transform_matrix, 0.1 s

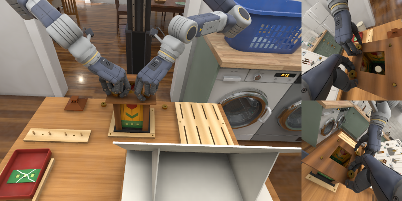R 503 -54 188, 0 -1 -100, 3 100 -1, 31, tips 15 23 124, 24 70 125, 6 70 125, -10 41 65, -22 40 59. L 503 58 188, 0 0 -100, -63 78 0, 31, tips 15 -24 125, 23 -70 125, 6 -70 125, -10 -40 66, -21 -39 60. Base. Camera 973 46 577, -74 4 -67, 0 100 6
right matrix: -1.000 0.025 0.002 0.503 0.025 1.000 -0.005 -0.054 -0.002 -0.005 -1.000 0.188; gripper: 0.031; thumb: 0.015 0.023 0.124; index: 0.024 0.070 0.125; middle: 0.006 0.070 0.125; ring: -0.010 0.041 0.065; little: -0.022 0.040 0.059
left matrix: -0.779 -0.627 -0.003 0.503 -0.627 0.779 0.002 0.058 0.001 0.004 -1.000 0.188; gripper: 0.031; thumb: 0.015 -0.024 0.125; index: 0.023 -0.070 0.125; middle: 0.006 -0.070 0.125; ring: -0.010 -0.040 0.066; little: -0.021 -0.039 0.060
base: 0.000 0.000 0.000

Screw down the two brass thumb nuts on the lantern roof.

right matrix: -0.936 -0.351 0.003 0.503 -0.351 0.936 -0.004 -0.053 -0.001 -0.005 -1.000 0.188; thumb: 0.015 0.024 0.123; ring: -0.010 0.040 0.066; little: -0.022 0.039 0.060
left matrix: -0.495 -0.869 -0.005 0.503 -0.869 0.495 0.001 0.057 0.002 0.005 -1.000 0.187; gripper: 0.029; thumb: 0.015 -0.026 0.125; index: 0.023 -0.069 0.125; middle: 0.006 -0.071 0.125
